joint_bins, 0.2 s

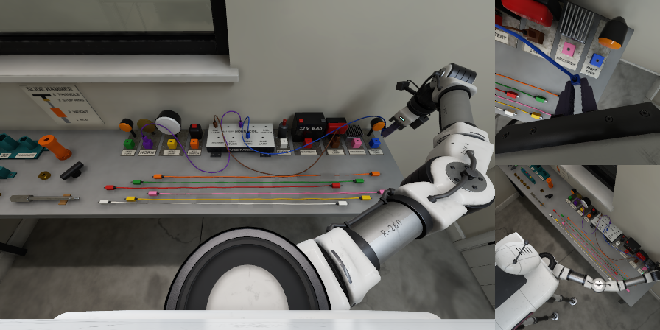R joints 69 90 -89 43 -82 85 120, 745 -493 934, 16 10 -98, 55 -83 1, 13. Torso joints 668. Base. Head 0 55. Camera 242 0 1449, 57 0 -82, 0 -100 0

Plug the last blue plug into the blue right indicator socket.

139 119 141 130 137 105 149 0 128 128 128 128 128 128
